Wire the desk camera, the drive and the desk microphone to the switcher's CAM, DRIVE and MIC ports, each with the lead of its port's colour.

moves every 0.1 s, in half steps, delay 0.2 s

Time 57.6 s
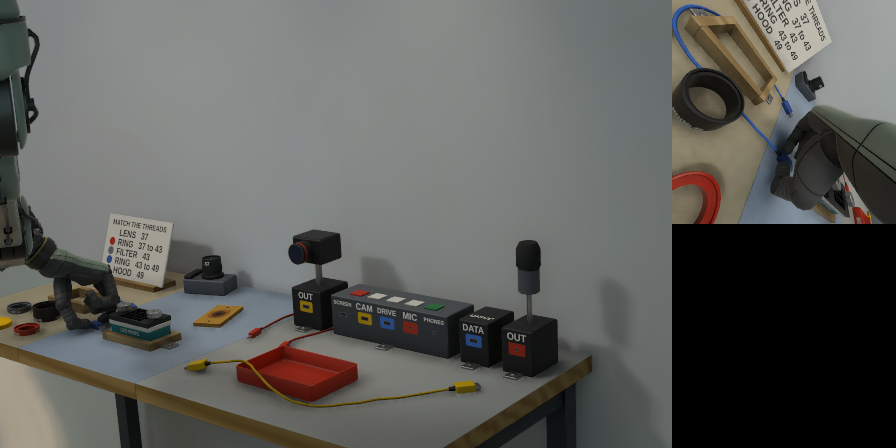C514 R377669750527593474573498568005t522538629i524572631m508552590r487549580e366598660

Rt501504497i501495497m500500497r500500497
Rt501508495i501492495m500499496r500500496
Rt501509496m500500496
Rt501509497i502491497m500500496r500500497
Rm500500496r500500497
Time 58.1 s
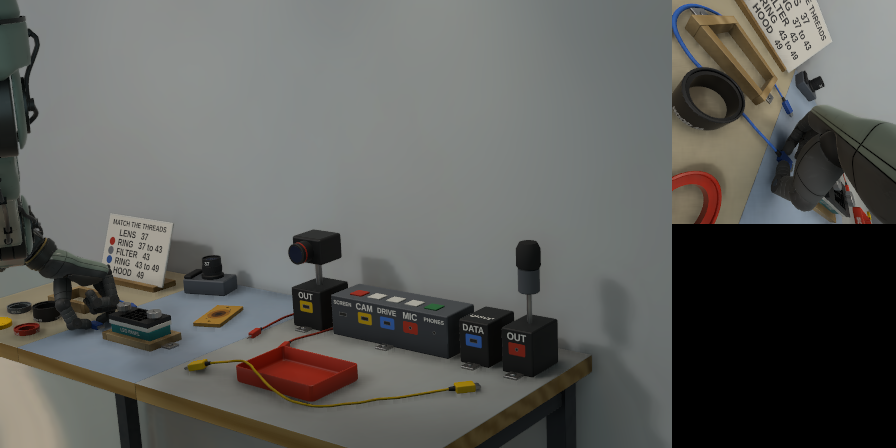C514 R377669750527593474573498568003t522540627i524570629m508552587r487549577e366598660

Rm500500496r500500497
Ri501491496m500500496r500500497
Rm500500496r500501497
hold
Rt501509496m500501497r500501497
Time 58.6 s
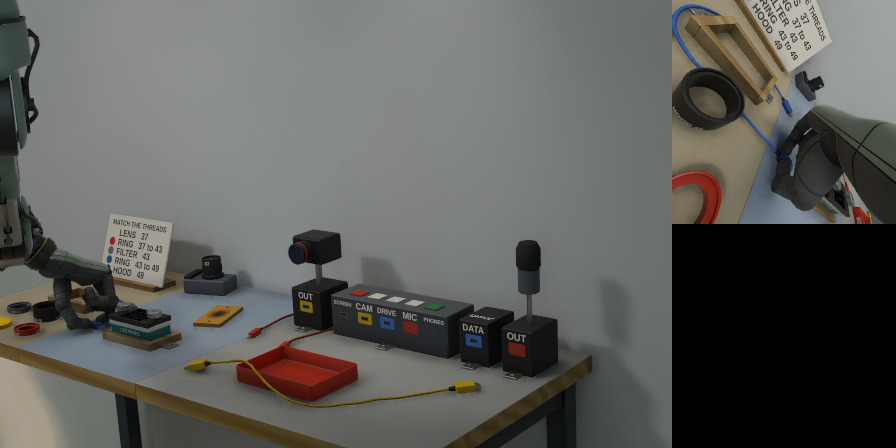C514 R377669750527593474573498568002t523540628i525570630m508552580r487549572e366598660

hold
hold
R501488498t502514493i503486493m500501499r500502499
R500466500t503519490i504482490
R496440507503498499500t502518491i503483490r500501499
R489420515507496498500t502515494i502486493m500500499r499501498
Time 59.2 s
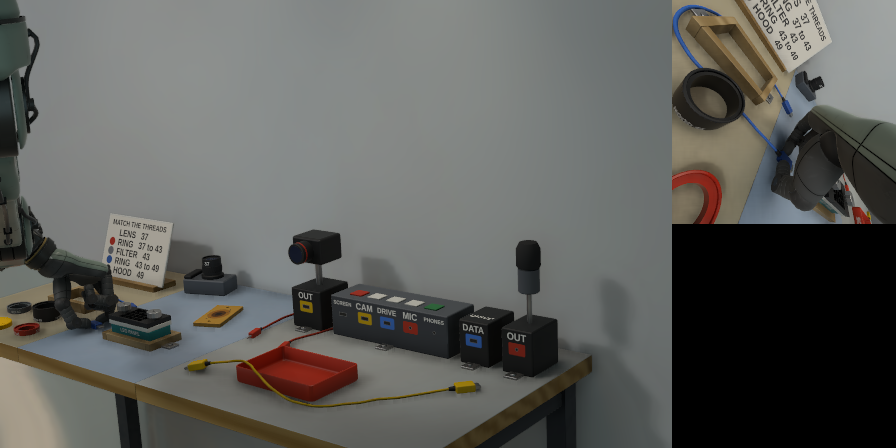C514 R377667750527593474573498568003t523540628i525570630m508554576r487551568e367600659

R481412527513492498500t501511496i502490495m500500498
R477408539518488495500t501510496
R476408543520486496500t502511495i502488494
R476408543520486496500i502489494
R482408545520486496500i502488494m500500501
